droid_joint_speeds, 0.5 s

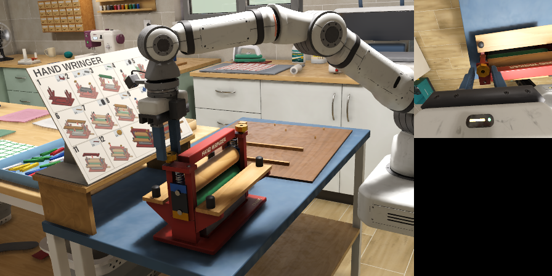R joints -56 49 45 0 86 54, 449 579 220, 0 0 -100, 4 -100 0, 38. Torso joints 484. Base. Camera -148 1259 528, 56 -77 -30, -82 -57 -6

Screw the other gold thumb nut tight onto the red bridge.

[0.00, 0.00, 0.00, 0.00, 0.00, -2.04, 0.65, 0.000, 0.000, 0.000, 0.000]
